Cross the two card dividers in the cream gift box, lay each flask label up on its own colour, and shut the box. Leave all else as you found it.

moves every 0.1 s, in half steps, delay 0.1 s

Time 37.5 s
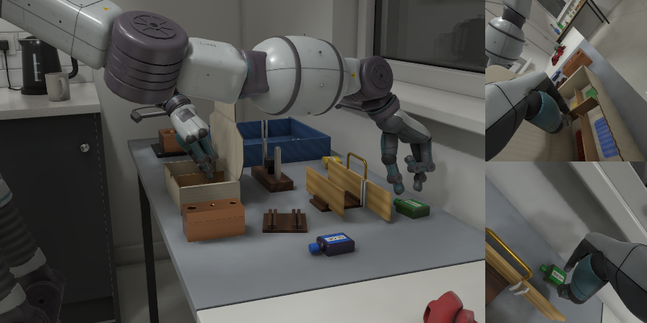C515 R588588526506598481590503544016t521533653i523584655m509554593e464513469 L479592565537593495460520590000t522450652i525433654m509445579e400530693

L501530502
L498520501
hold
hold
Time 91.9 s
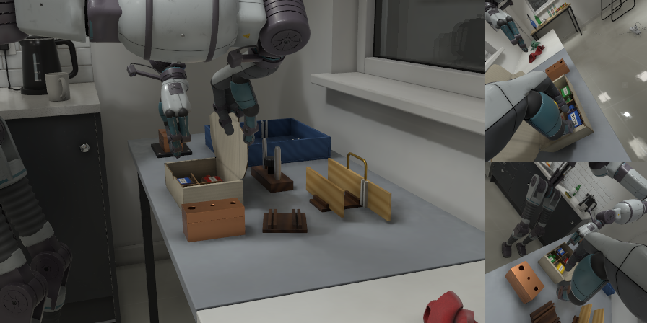C515 R499552508505598521439486578022t521528653i522587655m508554593e409490461 L459579579500600500467500594009t522463653i523421655m509445592e461449691

hold
hold
Lt505498501i500495501m499500502
Lt533485497i498471501m499497521
Lt556462482i502436490m496467554
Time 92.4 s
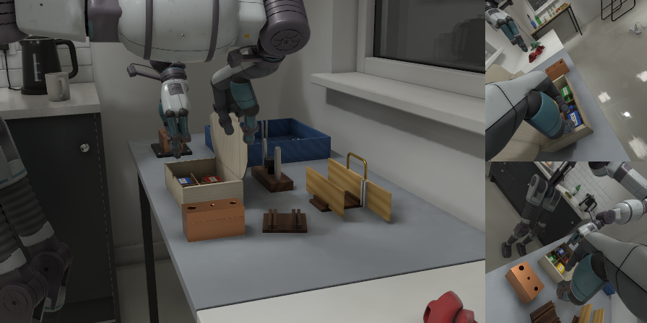C515 R499552508505598521439486578022t521528653i522587655m508554593e409490461 L459579579500600500467500594010t533459654i523411656m508446599e461449691

Lt555442462i507420472m495403552
Lt525434449i513440470m499372507
Lt494445456
Lt485467472i508490491
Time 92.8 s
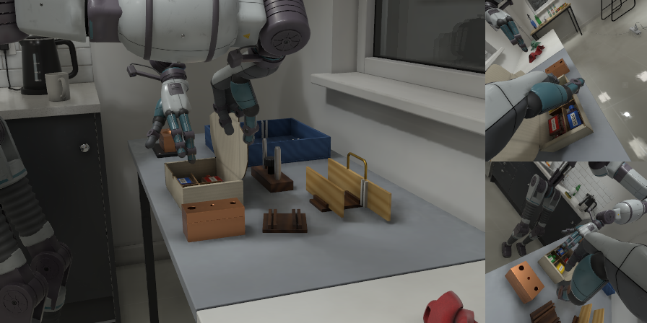C515 R499552508505598521439486578022t521528653i522587655m508554593e409490461 L459579579500600500467500594039t586385601i534330627m505320636e461449691

L498500501t492488490i504493492m501490490
Lt494497499
L500514500
L502536501
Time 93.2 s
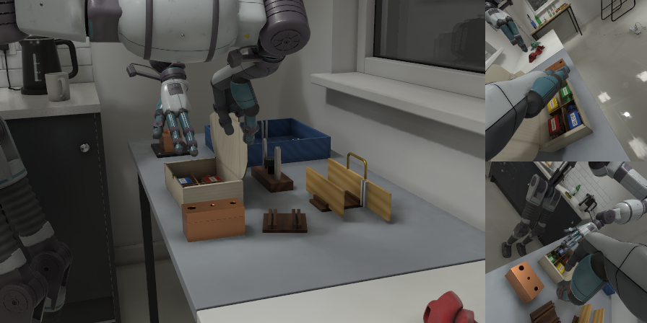C515 R499552508505598521439486578022t521528653i522587655m508554593e409490461 L459580579500600500467500594035t574373592i537323620m506311626e461450691

L503556503
L504560501
L505558495e501558498
L505554488e501554489
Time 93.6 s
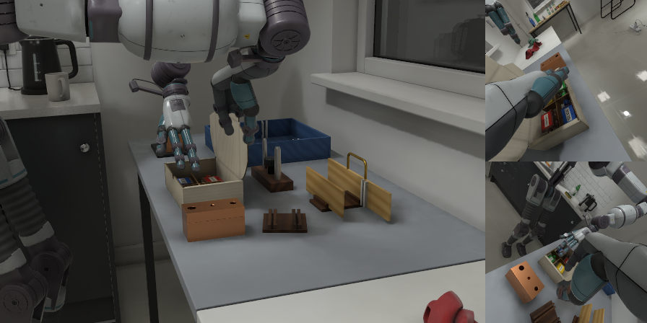C515 R500552509505598521439486578022t521528653i522587655m508554593e409490461 L460592579500600501467499594035t573372592i537323619m506311626e462462690

L503546487e499546490
L502534491e498536494
L501526496e498528499
L500524500e498526501
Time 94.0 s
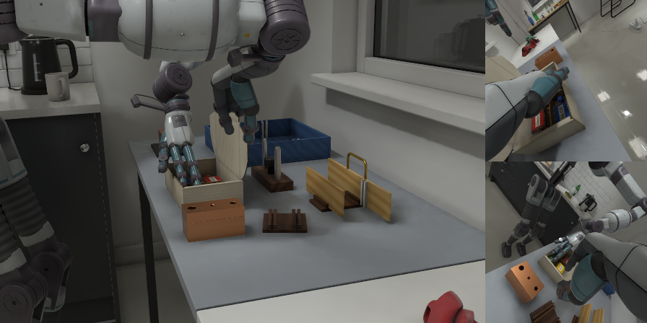C515 R499552508505598521439486578022t521528653i522587655m508554593e409490461 L460600577500600501467499594035t573372592i537323619m506311626e462470688

L500518500e499518502
Le499510502
Le501502502
L500502500500500500500m500501501
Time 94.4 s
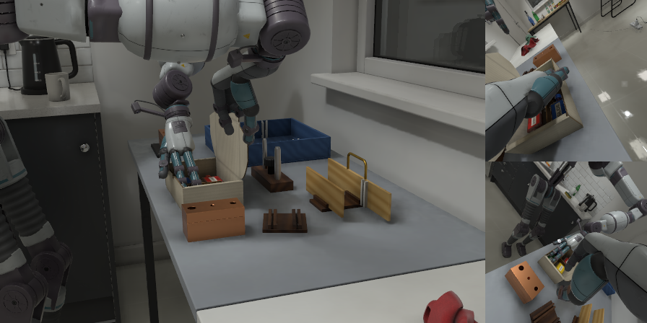C515 R499552509505598521439486578022t521528653i522587655m508554593e409490461 L460602577500600500467500594036t573372592i537323619m506310625e461472689

L500502500
hold
L500502500m500502502
L500506500
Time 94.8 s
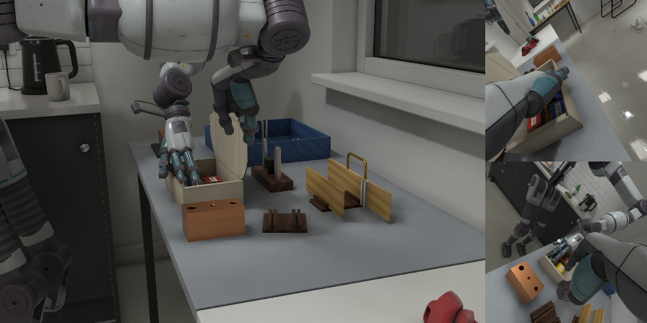C515 R499552508505598521439486578022t521528653i522587655m508554593e409490461 L460602577500600499467501594035t573372592i537323619m506310625e461473690

L500506500
Le502496491
L500504500
Lm500503503
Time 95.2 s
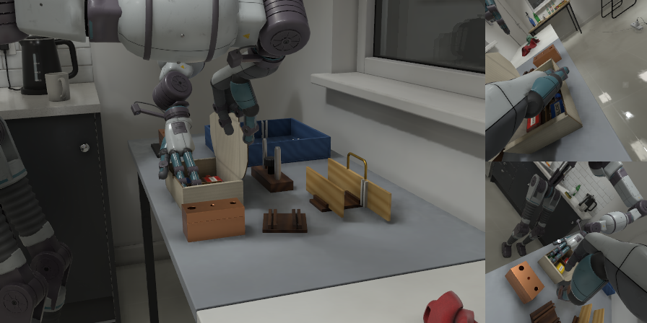C515 R499552509505598521439486578022t521528653i522587655m508554593e409490461 L460603577501600499467501594036t573372592i537323619m506309624e461474690

Lm500503504
L500502500502498501500
L502502499502494501500
L501502498502490501500m500504504
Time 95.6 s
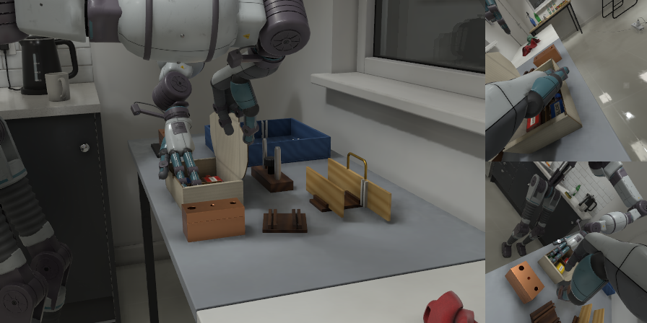C515 R499552508505598521439486578022t521528653i522587655m508554593e409490461 L460603577500600498465502594036t573372592i537323619m507309625e461475691

L501502498502490501500m499504504
L502504499504490501500m498504504
L502504501504490501500m497503504
L502504499502490501500
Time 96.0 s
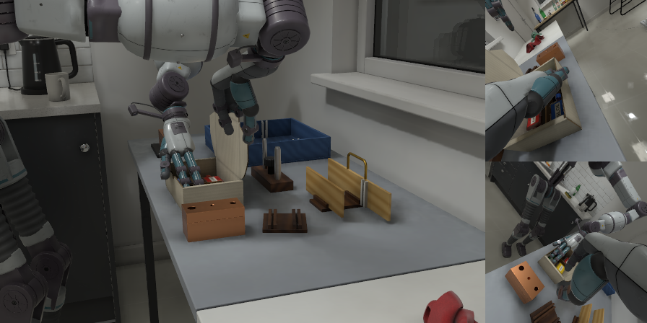C515 R499552508505598521439486578022t521528653i522587655m508554593e409490461 L460603577501600499459502591036t573372592i537323619m509310625e460477692

Lm496504505
hold
Lm496504505
hold
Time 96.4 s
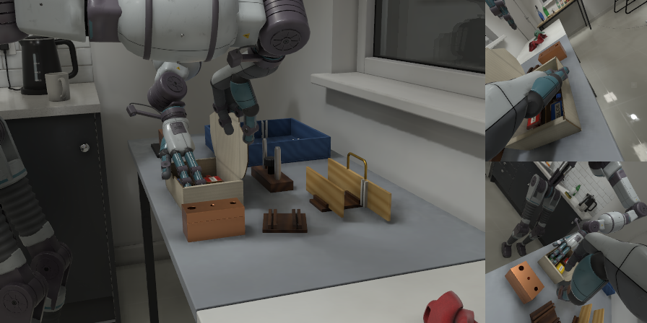C515 R499552508505598521439486578022t521528653i522587655m508554593e409490461 L460603577501600498458502591035t573372592i537323619m507310626e460479693

Lm496504504
L503498503m496502502e508480483
L502488501m496503503e509472485
L502478501m498504504
L500472500502500501500m500502502
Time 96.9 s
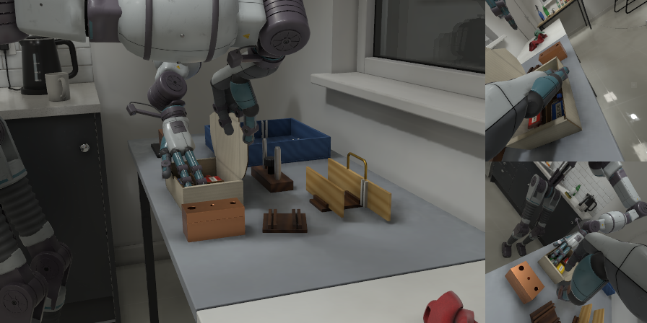C515 R500552508505598521439486578022t521528653i522587655m508554593e409490461 L460601577500600499457501590034t573372592i537323619m503312628e460475692

L497464503502504501500m502498498
L498450507502506499500m503497496
L499436511500508500500e503424503
L495432512501510502500
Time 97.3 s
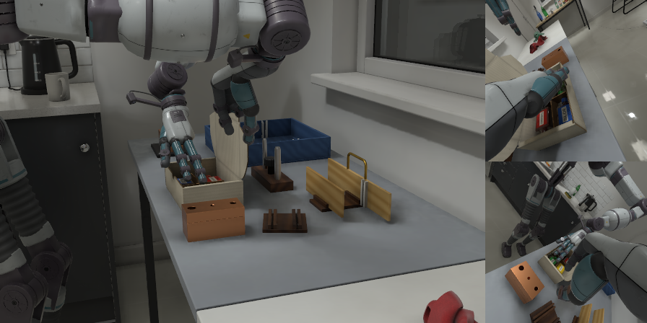C515 R500552508505598521439486578022t521528653i522587655m508554593e409490461 L460592578501600500460501592035t573372592i537323619m506311627e461464693

L496436509501510502500
L496446509501508502500
L498462507501506502500
L501480502
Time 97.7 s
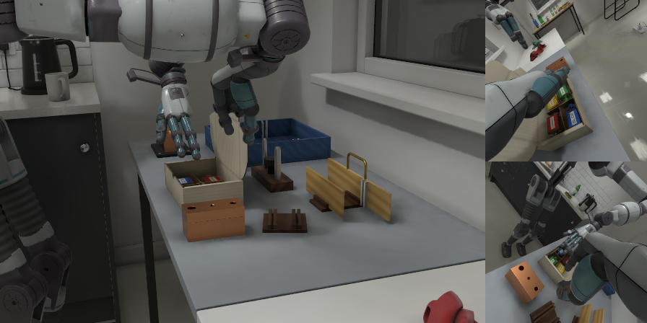C515 R499552508505598521439486578022t521528653i522587655m508554593e409490461 L459579580500600499466501594035t573372592i537323619m506311626e461450693

hold
L500502500
hold
Lt503502501i499502503m500501502
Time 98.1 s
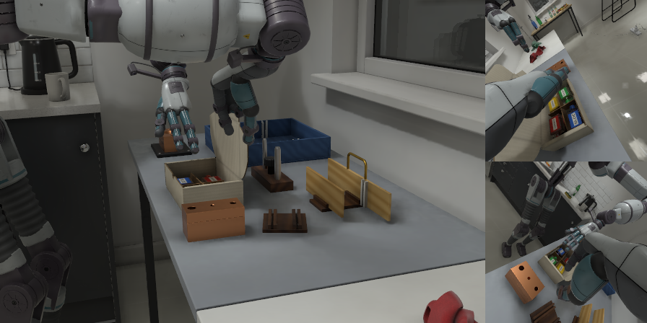C515 R500552508505598521439486578022t521528653i522587655m508554593e409490461 L459578580500600500467500594035t573372592i537323619m506311626e461449693

Lt522522514i494512513m499522518
Lt526557536i489528524m499587527
Lt499591553i488537526m501624487
Lt447607548i491534519m503600450
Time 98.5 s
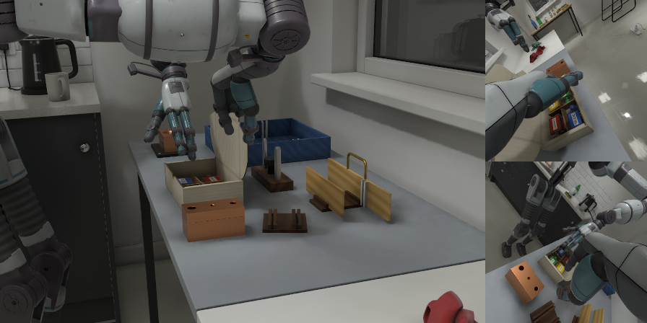C515 R499552508505598521439486578022t521528653i522587655m508554593e409490461 L459578580500600500467500594030t597427628i527350643m506402650e461449693

Lt431584525i495521510m502544448
Lt450547505
Lt478522496m501503492
Lt488509497m501500494
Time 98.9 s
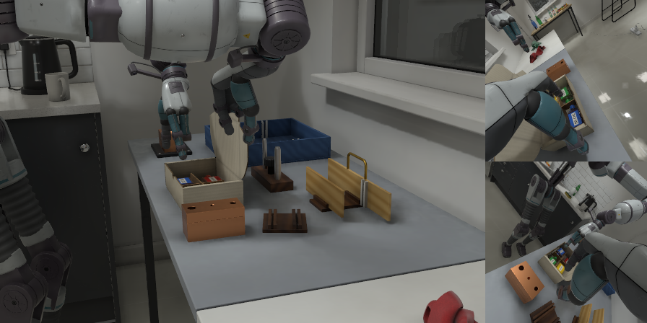C515 R499552508505598521439486578022t521528653i522587655m508554593e409490461 L459578580500600500467500594081t529509653i522370653m508446598e461449693

R502500506502494499500 L495492514499504498500t492497500i500503501m500499495
R505498519504488501500 L487480537499510496500t495491501i500506502
R508496537505480503500 L477472564498516494500t498488501i500509502
R508498556505474503500 L471474588498524492500t499489500i499510501
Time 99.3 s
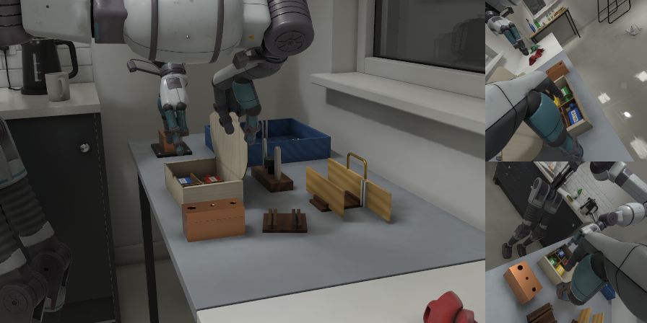C515 R500552512503597524433484573022t521528653i522587655m508554593e413491465 L457574587503600499473502596072t522503654i522377655m508445593e458446700

R511500567505472503500 L473478602498528492500t500490500i500510500e461452579
R512500571505470503500e555504552 L478480605498528492500t500490500i500510500e456446576
R513500557505476503500e545500546 L488480582498522494500t500489500i500510500e461452556
R508500531502488501500 L501486545499514498500t500489500i500510500e479464524
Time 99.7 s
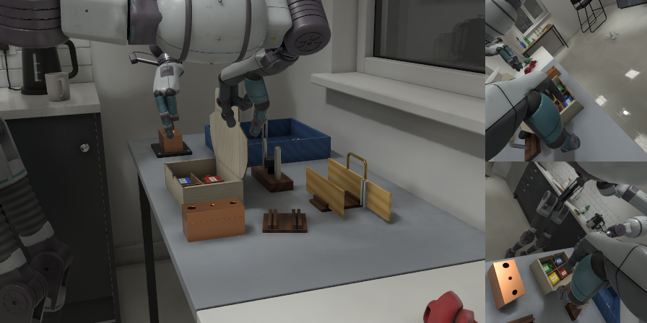C515 R502551526496596528420480557022t521528653i522587655m508554593e423492475 L453569607509600495492505600052t521490654i521391655m508445593e449437717

R503502510502496501500 L510490516500508500500t500490500i500509500
R502506499502498501500 L513492503501506502500t500491500i500510500
R504500501500496500500 L515490502500504500500t500492500i500510500e497482497
R502500506500496500500 L514490507500504500500t500492500i501511500e495490503
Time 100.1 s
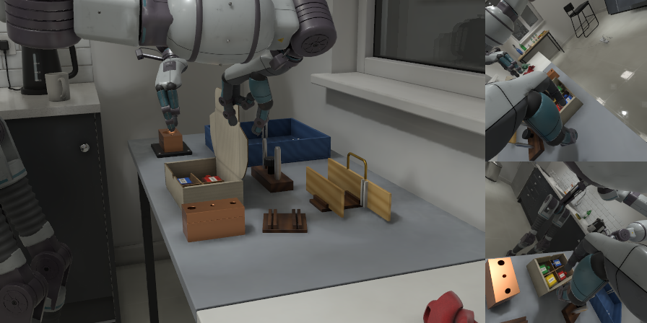C515 R503552527494596529419479554022t521528653i522587655m508554593e425492477 L455567609509599495497506600033t521478654i521404655m508445593e447433718

R501500510 L511492510500504500500t500500499i500504499e494494508
R500502508500498500500 L511492510499504498500t500490498i501512498m500500498e494494508
R503498503500498500500 L512490505499504498500t500499500i500503500m500500501e494492508
R502502501501496502500 L512490505500504500500t500498501m500500501e494494508
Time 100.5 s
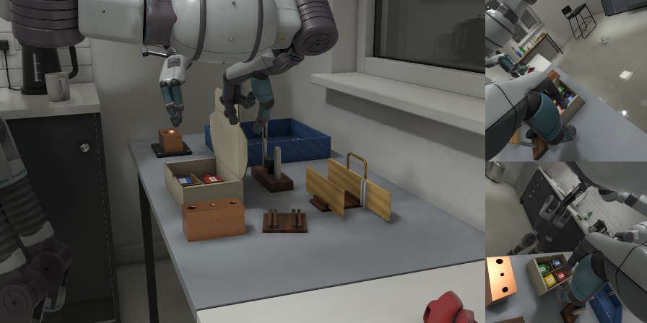C515 R503552529494596529418479553022t521528653i522587655m508554593e426492478 L457565611509599494500506600021t521471652i523414654m508446592e446431719

R503502503 L512490505500504500500t501494499i501506499m500500499e494494508
R502500506500498500500 L516490504498504499500t500499500i499500500m500500501e493500512
L517492502497504497500i500498500m500500501e490518523
L515494500497504497500m500500501e487536537
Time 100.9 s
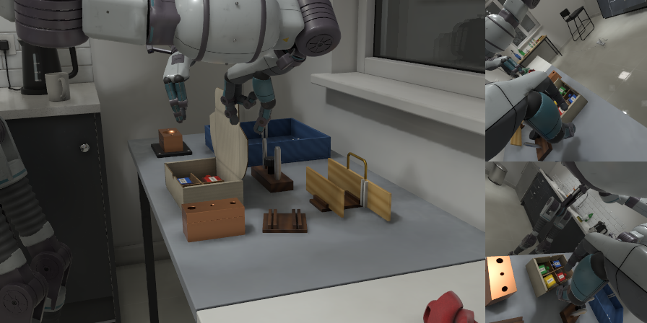C515 R503552530493595529417478551022t521528653i522587655m508554593e427493479 L461563612510599492503507600020t522470653i522413654m508446593e444432722

L510490497498506499500i500499500e484544541
L509490496498508501500e485546539
L514488496496508499500e484544533
R502500499 L514490496496506499500e485540529
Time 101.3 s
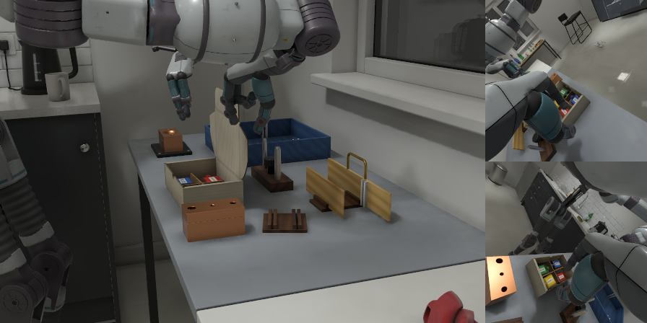C515 R503552530493595529417478551022t521528653i522587655m508554593e427493479 L463561611511599490507509599022t522471653i523412654m508446593e441441730

L512492497498506499500e488536524
L512492497498506499500
L514492496498504499500
R500500500 L514490496498504499500
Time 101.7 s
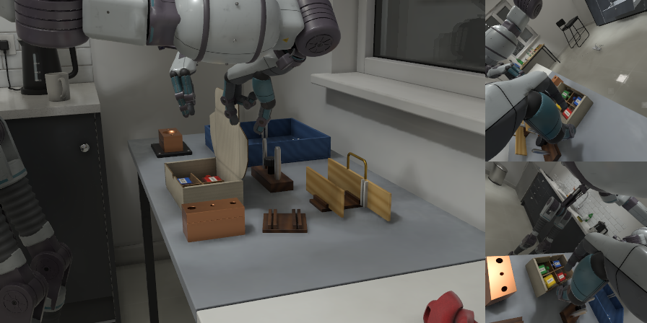C515 R503552530493595529417478551022t521528653i522587655m508554593e427493479 L466559610511599488511511599022t522471653i523412654m508446593e439448734

L514490496498506499500
L525486491493512498500
L544470486489522497500
L548466485486528495500
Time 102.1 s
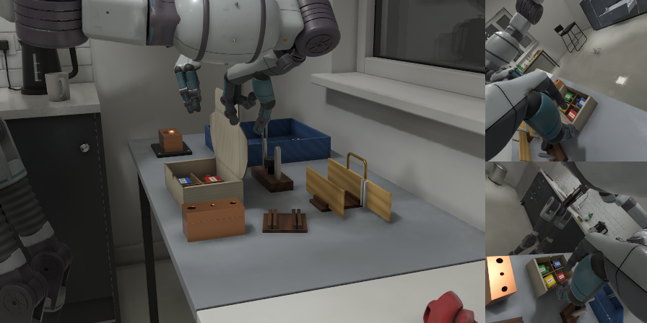C515 R503552530493595529417478551022t521528653i522587655m508554593e427493479 L471555608511598482521515597022t522471653i523412654m508446593e437458737

L542472487486526495500
L526484489491516498500
L511494493496506499500
hold
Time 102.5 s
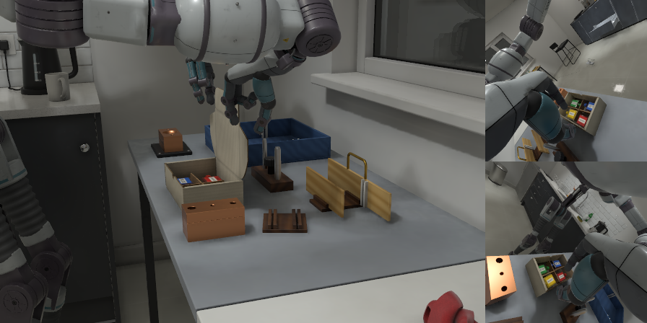C515 R504552530493595529417478551022t521528653i522587655m508554593e427493479 L477551606510596474534521592022t522471653i523412654m508446593e437466737

L500500500
Le501492498
hold
R501502502 L501504498
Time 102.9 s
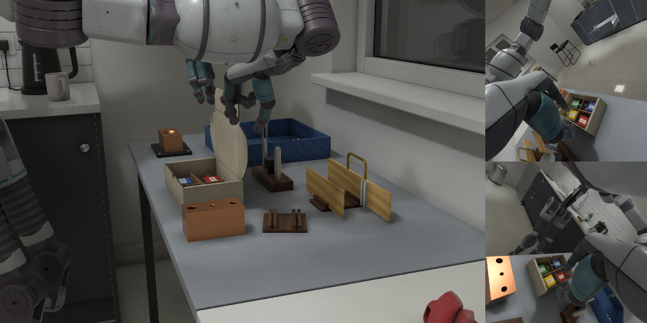C515 R504552530493595529417478551022t521528653i522587655m508554593e427492479 L477551606511596474533521592022t522471653i523412654m508446593e437465737

R497512511502500499500 L508518490
R495516522 L516528483498502499500
R496518526 L518530481496502499500
R499518521502500499500 L514530484496502499500
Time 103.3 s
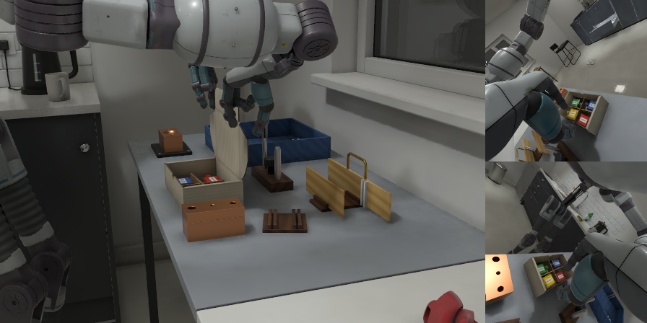C515 R503555534493595530417478551022t521528653i522587655m508554593e427495480 L480556603511596473534522591022t522471653i523412654m508446593e439470734

R498518517 L510526489496502499500
R497518511 L506522492496502499500e504518491
R496516509 L502520493e506512492
R497516505 L502516493
